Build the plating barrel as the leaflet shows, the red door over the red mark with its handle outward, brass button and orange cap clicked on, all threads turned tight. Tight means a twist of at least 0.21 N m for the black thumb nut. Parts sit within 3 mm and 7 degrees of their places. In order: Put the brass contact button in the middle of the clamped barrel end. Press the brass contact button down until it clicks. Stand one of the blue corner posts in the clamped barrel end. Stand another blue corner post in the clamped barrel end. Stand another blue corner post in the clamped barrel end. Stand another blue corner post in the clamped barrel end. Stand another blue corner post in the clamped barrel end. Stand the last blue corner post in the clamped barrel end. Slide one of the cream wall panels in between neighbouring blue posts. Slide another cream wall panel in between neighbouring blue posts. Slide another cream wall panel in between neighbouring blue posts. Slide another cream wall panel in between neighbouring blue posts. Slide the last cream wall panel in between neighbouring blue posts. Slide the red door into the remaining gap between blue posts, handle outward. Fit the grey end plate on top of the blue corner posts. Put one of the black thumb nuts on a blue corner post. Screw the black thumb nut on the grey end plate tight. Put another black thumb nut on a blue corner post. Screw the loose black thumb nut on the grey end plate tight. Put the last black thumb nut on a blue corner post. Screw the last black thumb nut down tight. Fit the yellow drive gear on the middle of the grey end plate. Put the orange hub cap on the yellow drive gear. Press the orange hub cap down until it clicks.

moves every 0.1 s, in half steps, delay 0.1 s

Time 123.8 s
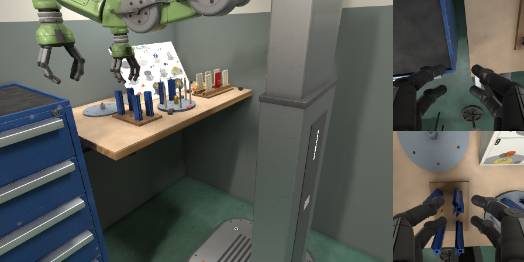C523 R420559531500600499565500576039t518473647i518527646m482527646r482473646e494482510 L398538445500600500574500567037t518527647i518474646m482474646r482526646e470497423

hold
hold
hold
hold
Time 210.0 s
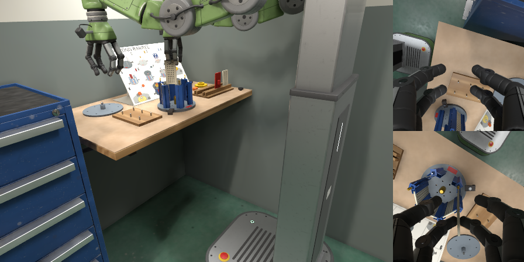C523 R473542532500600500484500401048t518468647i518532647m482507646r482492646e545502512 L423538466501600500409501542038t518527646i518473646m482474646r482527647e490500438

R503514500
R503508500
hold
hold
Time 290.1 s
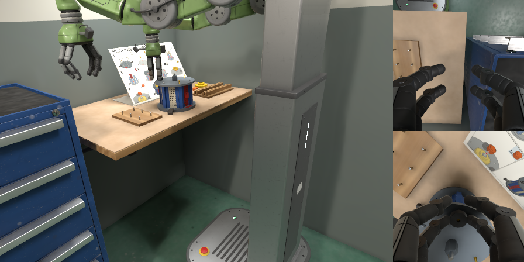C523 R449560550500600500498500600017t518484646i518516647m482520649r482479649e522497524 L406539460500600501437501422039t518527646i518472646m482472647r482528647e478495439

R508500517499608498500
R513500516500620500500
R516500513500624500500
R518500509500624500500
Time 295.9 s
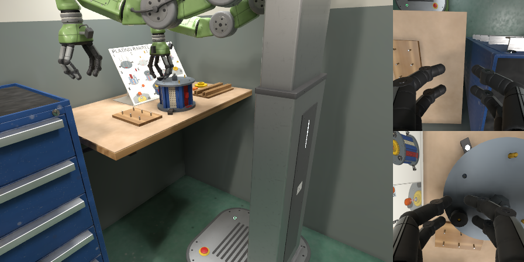C523 R455561554500600499591500458017t518483646i518516647m482529647r482471647e526508525 L406539460500600501437501422039t518527646i518472646m482472647r482528647e478495439

R483496501501380502500
R485498497501380502500
R487500493501380502500
R488500489500378500500
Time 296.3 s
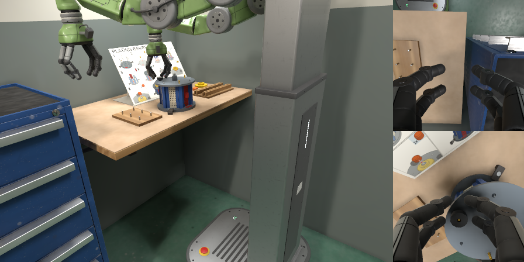C523 R451560554500600500591500542017t518483646i518516647m482529647r482471647e523504525 L406539460500600501437501422039t518527646i518472646m482472647r482528647e478495439

R490500488500380500500
R493502485498384501500
R496504485498404501500
R500504490501428502500
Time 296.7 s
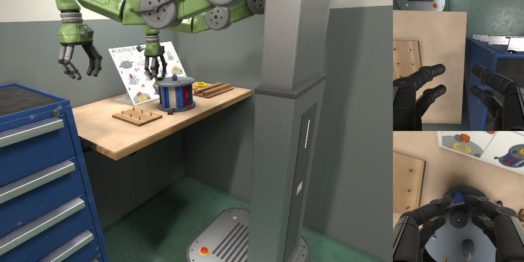C523 R449561552500600499530501595017t518483646i518516647m482529647r482471647e521501525 L406539460500600501437501422039t518527646i518472646m482472647r482528647e478495439

R503502495501460502500
R503500497
hold
hold
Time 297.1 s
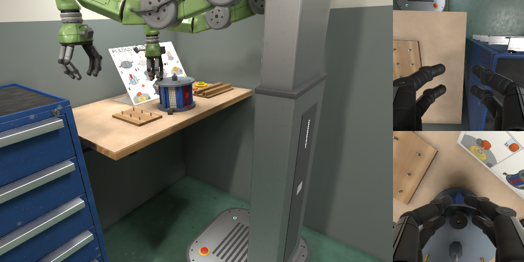C523 R449562551500600500505500600017t518483646i518516647m482529647r482471647e522500524 L406539460500600501437501422039t518527646i518472646m482472647r482528647e478495439

Rm500488501r500512501
Rm500480494r500520494
Rm500480494r500520494
Rm500480492r500520492
Rm500480492r500520492
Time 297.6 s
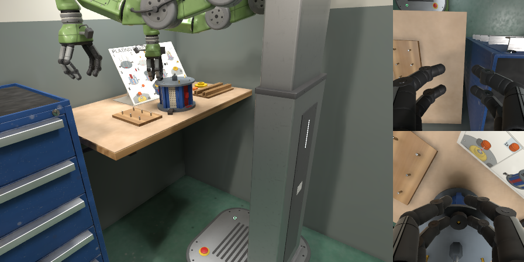C523 R449562551500600500506500600017t518483646i518516647m482520646r482480646e522500524 L406539460500600501437501422039t518527646i518472646m482472647r482528647e478495439

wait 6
R503494500
hold
hold
R503496503500524500500
R505496506500552500500
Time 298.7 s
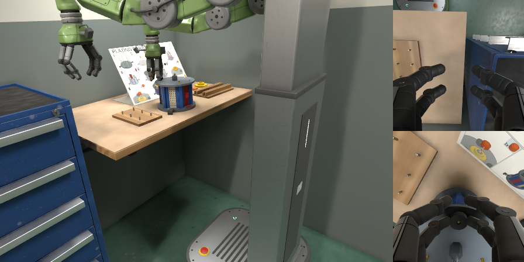C523 R449562551500600500506500600017t518483646i518516647m482519646r482480646e522500524 L406539460500600501437501422039t518527646i518472646m482472647r482528647e478495439

R507494512499584498500
R511496514499606498500
R516496513500618500500
R516494510500620500500
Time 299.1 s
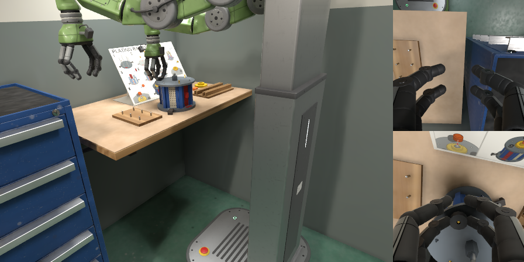C523 R450562553500600499556500583017t518483646i518516647m482519646r482480646e522502525 L406539460500600501437501422039t518527646i518472646m482472647r482528647e478495439

R519496508500620500500
R521496504499620498500
R520496499499620498500
R519496495499620498500
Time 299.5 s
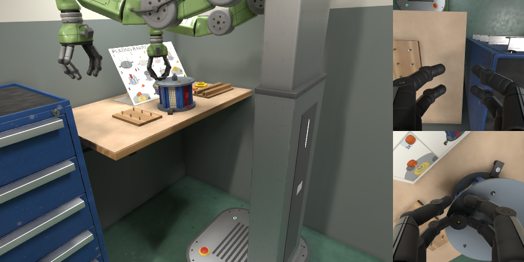C523 R453562555500600500599500511017t518483646i518516647m482519646r482480646e524506525 L406539460500600501437501422039t518527646i518472646m482472647r482528647e478495439

R519494492500620500500
R517494489500620500500
R513496484500620500500
R510496484500620500500
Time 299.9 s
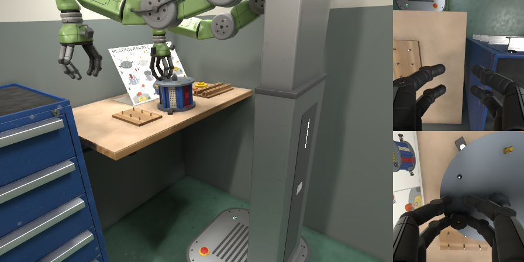C523 R456562554500600500573500432017t518483646i518516647m482519646r482481646e527510524 L406539460500600501437501422039t518527646i518472646m482472647r482528647e478495439

R506494482498620501500
R503494482498620501500
R498496481497622500500
R495496484500618500500
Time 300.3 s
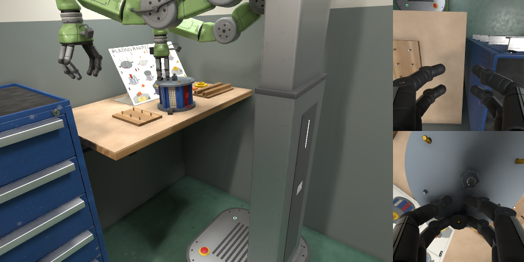C523 R458562550500600500496500400017t518483646i518516647m482519646r482481646e529514522 L406539460500600501437500422039t518527646i518472646m482472647r482528647e478495439

R494494487500598500500
R495494491500570500500
R497494497498538501500
hold
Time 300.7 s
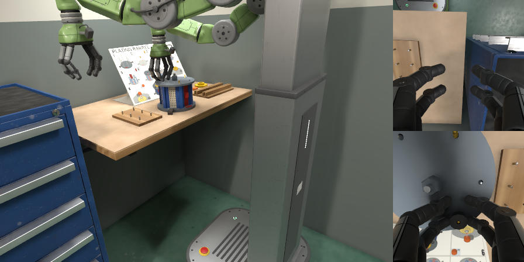C523 R457562547500600500433500426017t518483646i518516647m482519646r482480646e528515522 L406539460500600501437501422039t518527646i518472646m482472647r482528647e478495439

hold
hold
R499496498501516502500
R497496497501534502500
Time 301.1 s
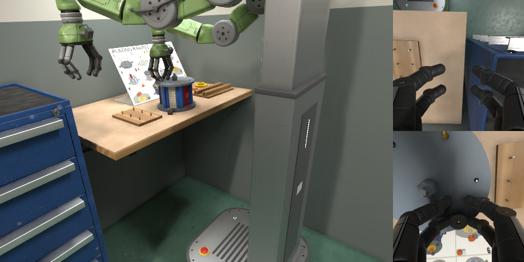C523 R456562547500600499429499430017t518483646i518516647m482519646r482480646e528515522 L406539460500600501437501422039t518527646i518472646m482472647r482528647e478495439

R495494497500552500500
R493494495500562500500
R495496497501556502500
R496496498501544502500
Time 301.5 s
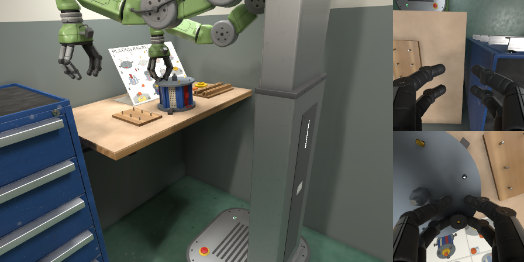C523 R455562546500600499410500456017t518483646i518516647m482519646r482480646e526516522 L406539460500600501437501422039t518527646i518472646m482472647r482528647e478495439

R497494500500526500500
hold
hold
R503496500
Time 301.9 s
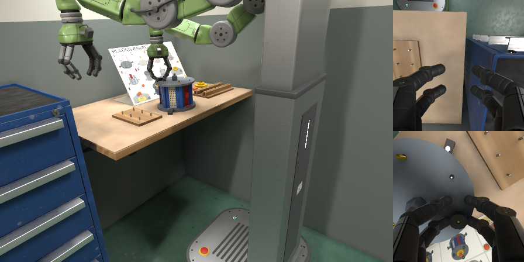C523 R454562546500600499403500475017t518483646i518516647m482519646r482480646e525516522 L406539460500600501437501422039t518527646i518472646m482472647r482528647e478495439

R503496500501506502500
R497496500501530502500
R494496499500550500500
R497494500500540500500
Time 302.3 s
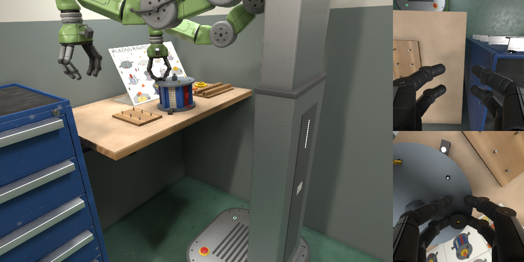C523 R454562546500600500401500487017t518483646i518516647m482519646r482479646e525516522 L406539460500600501437501422039t518527646i518472646m482472647r482528647e478495439

R502496496500518500500
hold
hold
Rm500486495r500516494
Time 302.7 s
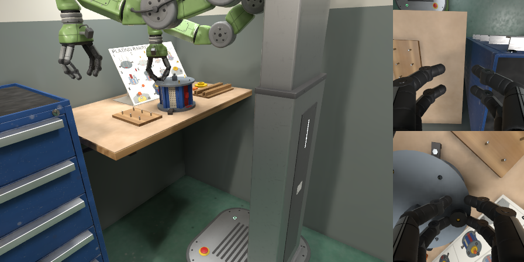C523 R453562547500600500400500500017t518483646i518516647m482518645r482480646e525517522 L406539460500600501437500422039t518527646i518472646m482472647r482528647e478495439

Rm500495498r500505498
Rt500499500i500501500m500501500r500499500
Rt500498500i500502500m500501500r500499500
Rt500497500i500503500m500501500r500499500
Rt500497500i500503500m500502500r500498500
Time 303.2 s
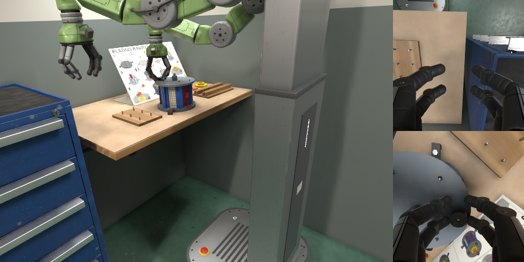C523 R453561546499600500400499500018t518483646i518517647m482520646r482478647e525516522 L406539460500600501437500422039t518527646i518472646m482472647r482528647e478495439

R502500499t500493500i500507500m500505500r500495500
Rt500491500i500509500m500510500r500492500
Ri500508500m500508500r500494500
Rm500504500r500498500
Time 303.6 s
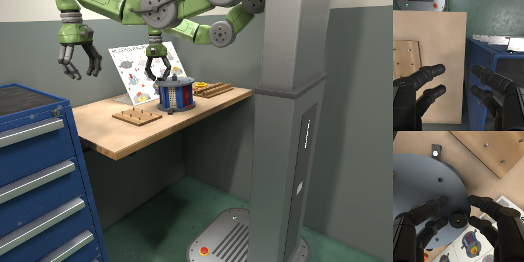C523 R453561546500600500400500500031t518476647i518523647m482525646r482474647e525516522 L406539460500600501437501422039t518527646i518472646m482472647r482528647e478495439

Rm500499500
R504492499
R503484500
R504468505
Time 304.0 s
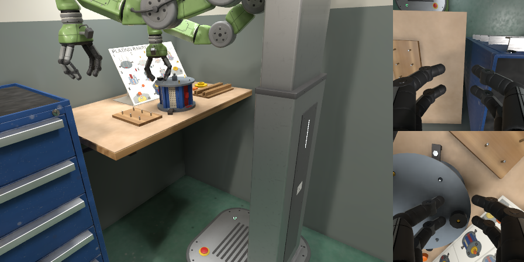C523 R453561546500600500400500500040t518472647i518528647m482528646r482471647e525516522 L406539460500600501437501422039t518527646i518472646m482472647r482528647e478495439

R509456511
R518460529500498500500
R527476550500496500500
R540490576500494500500
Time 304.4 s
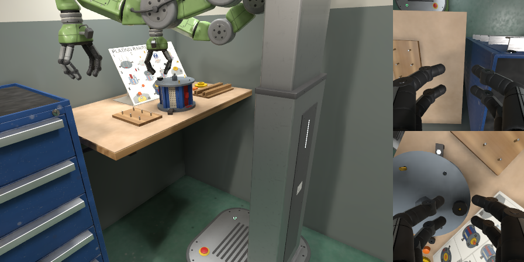C523 R455554549499600500400499500040t518472647i518528647m482528646r482471647e524514523 L406539460500600501437501422039t518527646i518472646m482472647r482528647e478495439

R549496594500494500500
R554500603500492500500
R554500605502492499500
R555500607502492499500
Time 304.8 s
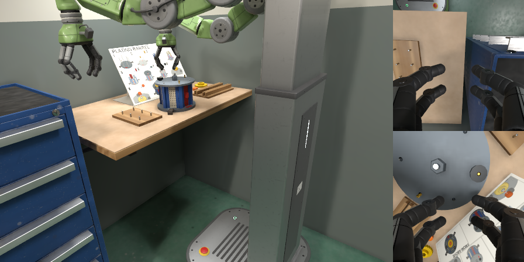C523 R463553567499600499400499495040t518472647i518528647m482528646r482471647e528513530 L406539460500600501437501422039t518527646i518472646m482472647r482528647e478495439

R557498606502492499500
R555498604500492500500
R554498605500492500500
R554500605503492500500
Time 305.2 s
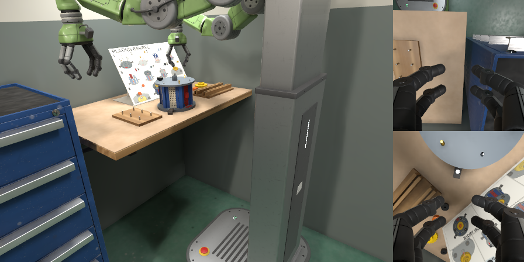C523 R475553589500600499401499489040t518472647i518528647m482528646r482471647e530511539 L406539460500600501437501422039t518527646i518472646m482472647r482528647e478495439

R554498603503492500500
R550498591503494500500
R543498579502494499500
R530498553
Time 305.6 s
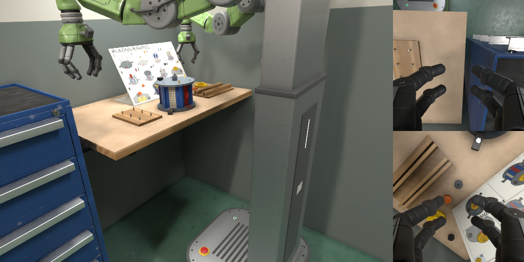C523 R485553610499600499401499484040t518472647i518528647m482528646r482471647e531507550 L406539460500600501437500422039t518527646i518472646m482472647r482528647e478495439

R518496532
R508498514
R503498503501500502500
hold
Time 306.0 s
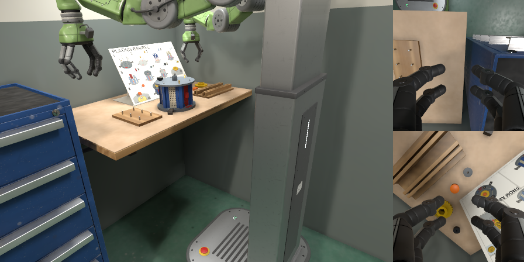C523 R489553619500600499402500482040t518472647i518528647m482528646r482471647e531504556 L406538460500600501437500422039t518527646i518472646m482472647r482528647e478495439

hold
hold
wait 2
R500500497
hold
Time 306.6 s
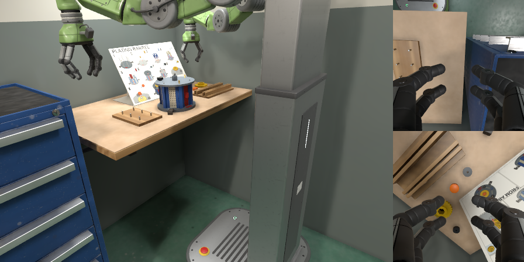C523 R489553619500600499402499482040t518472647i518528647m482528646r482471647e531504555 L406539460500600501437500422039t518527646i518472646m482472647r482528647e478495439

hold
hold
B502498500
B510490500
B521479500
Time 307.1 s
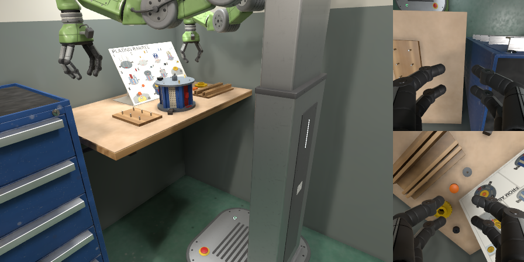C523 R489553619500600500402499482040t518472647i518528647m482528646r482471647e531504556 L406539460500600501437501422039t518527646i518472646m482472647r482528647e478495439

B531468500
B538461500
B542458500
B542459500
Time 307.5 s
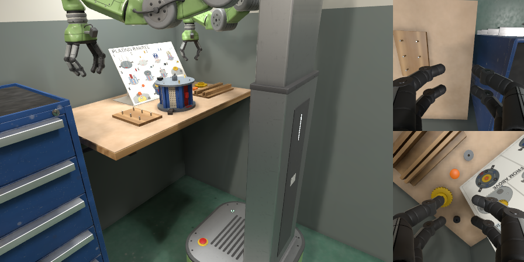C523 R488552634500600500402500482040t518472647i518528647m482528646r482471647e530504572 L405538475500600501437501422039t518527646i518472646m482472647r482528647e477495455

B537463500
B529470500
B519481500
B508492500
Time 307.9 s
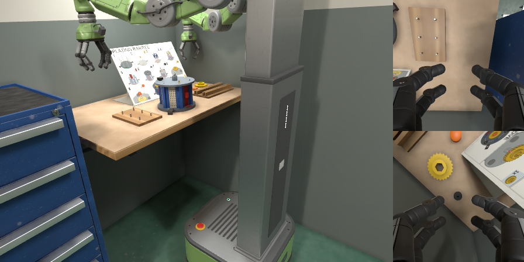C523 R485554659500600499402499482040t518472647i518528647m482528646r482471647e528504593 L402539500500600500437500422039t518527646i518472646m482472647r482528647e474495477

hold
hold
hold
R500502503
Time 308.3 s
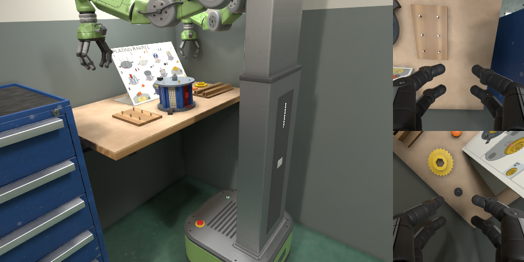C523 R485553659499600500402499482040t518472647i518528647m482528646r482471647e527505596 L402538501500600501437501422039t518527646i518472646m482472647r482528647e474495480

hold
hold
hold
hold
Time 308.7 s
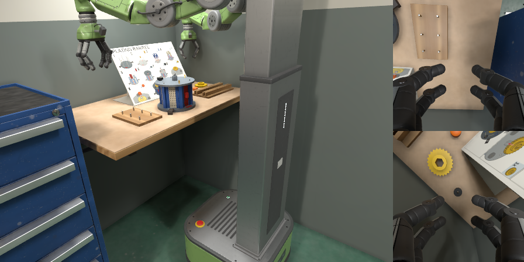C523 R485553660500600499402499482040t518472647i518528647m482528646r482471647e527504596 L402539502500600500437500422039t518527646i518472646m482472647r482528647e474495480

hold
hold
R500508497
R502522499502500499500
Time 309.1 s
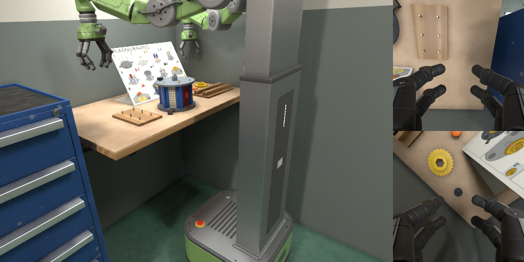C523 R485553659499600500402499482040t518472647i518528647m482528646r482471647e527504596 L402538501500600501437500422039t518527646i518472646m482472647r482528647e474495480

R502544499
R502562499
R503576497
R503580497
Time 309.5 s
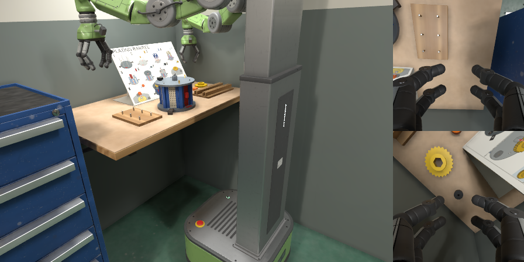C523 R485562659500600500402500482040t518472647i518528647m482528646r482471647e527507595 L402539502500600501437500422039t518527646i518472646m482472647r482528647e474495480

R502578499
R502572499
R502552499
R502532499
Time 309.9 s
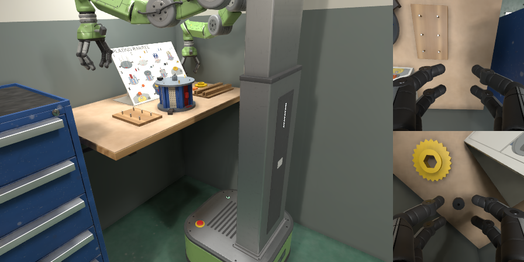C523 R485578659500600500402500482040t518472647i518528647m482528646r482471647e527509595 L402538501500600501437500422039t518527646i518472646m482472647r482528647e474495480

R502514499
hold
hold
hold
